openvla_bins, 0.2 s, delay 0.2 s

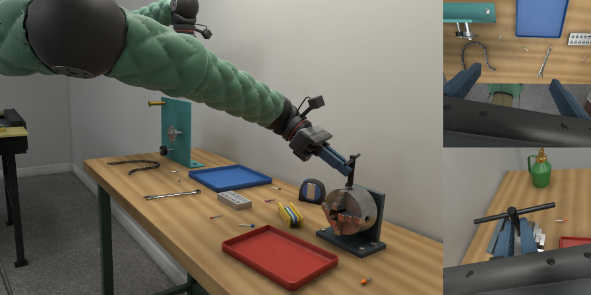R 267 45 776, 70 63 -35, -56 16 -81, 11. L -121 -235 1169, -3 98 22, 36 22 -91, 110. Camera 377, 3 -98 -22

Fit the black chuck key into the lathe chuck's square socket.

127 130 129 128 128 128 1 128 128 128 128 128 128 255
